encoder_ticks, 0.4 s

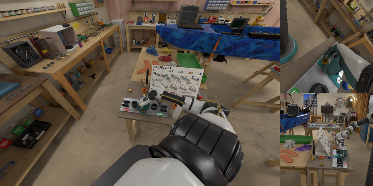R joints -15 58 111 82 -61 -50, 344 -356 899, 0 -1 -100, 51 86 -1, 33, tips 14 23 125, 24 70 125, 6 70 125, -10 41 64, -21 40 58. Torso joints 444. Base. Head -41 47. Camera 50 -59 1546, 51 -45 -73, -66 -75 0
1880,2708,3308,2981,1358,1482,33,14,23,125,24,70,125,6,70,125,-10,41,64,-21,40,58,444,0,0,2048,1578,2581

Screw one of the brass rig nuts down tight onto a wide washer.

2106,2543,3156,2978,909,1066,30,15,25,125,24,69,125,6,69,125,-10,41,65,-21,39,60,444,0,0,2048,1580,2581
